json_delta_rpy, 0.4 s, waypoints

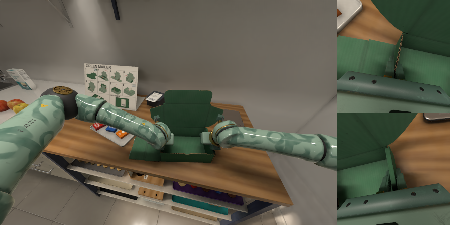R 528 -108 37, 50 11 -86, 16 -99 -3, 15. L 500 113 19, 51 7 -86, 14 -99 0, 3. Base. Head 11 39. Camera 150 16 503, 76 14 -63, 18 -98 0

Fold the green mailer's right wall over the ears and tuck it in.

{"right": {"position": {"x": 2.3, "y": -1.6, "z": 0.0}, "rotation": {"roll": -0.6, "pitch": 0.3, "yaw": -0.1}, "grip": 0.06}, "left": {"position": {"x": -0.6, "y": 1.3, "z": -7.2}, "rotation": {"roll": -0.1, "pitch": -0.1, "yaw": -0.1}, "grip": 0.00}, "base": {"forward": 0.0, "left": -0.1, "turn_left": 0.0}, "head": {"pan": -0.2, "tilt": 0.0}}
